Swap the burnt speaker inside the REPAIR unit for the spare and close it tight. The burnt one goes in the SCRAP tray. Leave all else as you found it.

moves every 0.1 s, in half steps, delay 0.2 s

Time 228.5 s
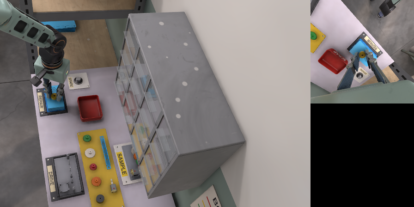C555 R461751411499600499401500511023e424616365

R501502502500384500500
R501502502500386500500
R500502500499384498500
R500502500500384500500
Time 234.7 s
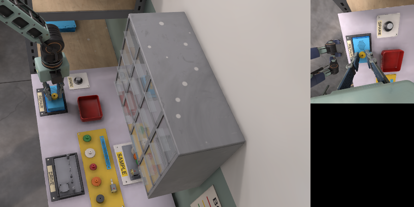C555 R461751411500600499578500563023e410615384

R504500500500384500500
R504500500500384500500
R503500501502384499500e529500459
R503500501501384497500
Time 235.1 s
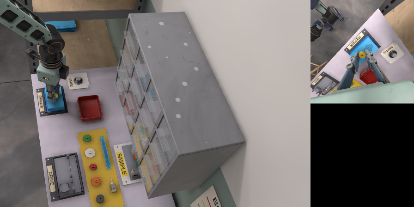C555 R461751411499600499500501600023e415615377

R504500503499384498500
R504500503499384498500
R504500503500382500500
R504500503500384500500
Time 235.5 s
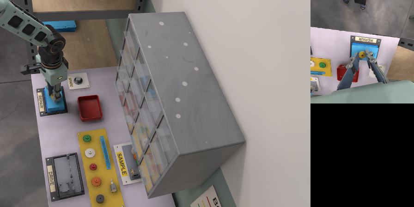C555 R461751411500600499422500563023e421615369

R502502504501384497500
R501502502501384497500
R501500502500384500500
R501500502500384500500
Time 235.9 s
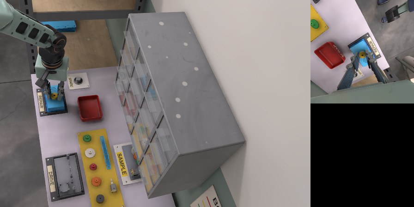C555 R461751411500600500402500478023e426618361

R501502502500384500500
R500502500502384499500
R500502500502384499500
R500500500499384498500
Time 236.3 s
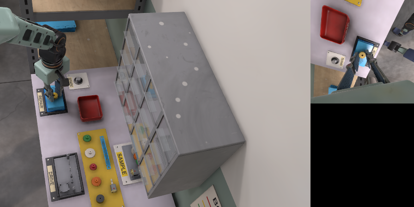C555 R462751411500600499455499410023e432622353

R500500500499384498500
R500500500500384500500e524530463
R499500498498392501500
R499494498500434500500
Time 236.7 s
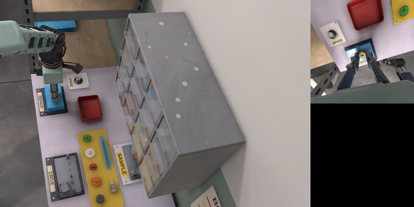C555 R462751411500600500542500409023e437627346

R498488501500476500500
R500488500
hold
hold
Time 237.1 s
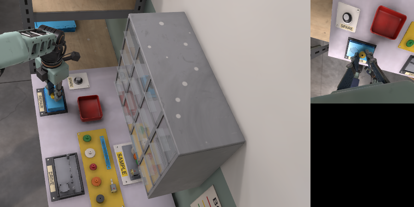C555 R461749411500600500575500434023e437628343

hold
hold
R504492494500510500500
R510486484500526500500
R523488464500558500500
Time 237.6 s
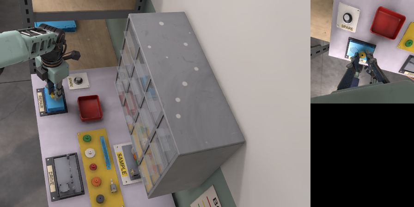C555 R462749411500600500574500433023e437628343

R535494445500588500500
R541498438501600502500
R541502438500600500500
R537514444500590500500
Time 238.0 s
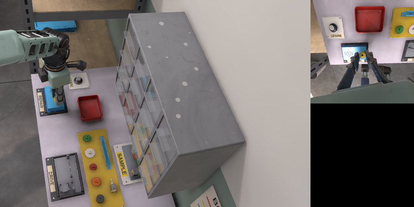C555 R467747402500600500532500405023e434623340

R529528455500572500500
R518544473499542498500
R507554492499516498500
R500546500
